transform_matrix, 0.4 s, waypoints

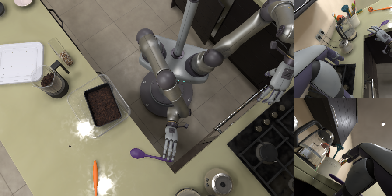R 629 128 16, 95 10 -30, 30 3 95, 106, tips 16 -12 136, 28 115 137, 5 116 138, -18 116 134. L 235 413 333, 0 0 -100, -100 0 0, 106, tips 17 12 136, 28 -115 137, 5 -116 138, -18 -116 134. Camera 676 12 1228, -25 -8 -96, -31 95 0
right matrix: -0.105 0.303 0.947 0.629 0.994 0.025 0.102 0.128 0.007 0.953 -0.304 0.016; gripper: 0.106; thumb: 0.016 -0.012 0.136; index: 0.028 0.115 0.137; middle: 0.005 0.116 0.138; ring: -0.018 0.116 0.134
left matrix: 0.000 -1.000 -0.001 0.235 -1.000 0.000 0.000 0.413 0.000 0.001 -1.000 0.333; gripper: 0.106; thumb: 0.017 0.012 0.136; index: 0.028 -0.115 0.137; middle: 0.005 -0.116 0.138; ring: -0.018 -0.116 0.134

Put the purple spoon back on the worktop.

right matrix: -0.104 0.304 0.947 0.584 0.995 0.026 0.101 0.136 0.006 0.952 -0.305 0.058; gripper: 0.105; thumb: 0.017 -0.012 0.136; middle: 0.005 0.115 0.137; ring: -0.018 0.115 0.134
left matrix: 0.000 -1.000 0.000 0.235 -1.000 0.000 0.000 0.412 0.000 0.000 -1.000 0.333
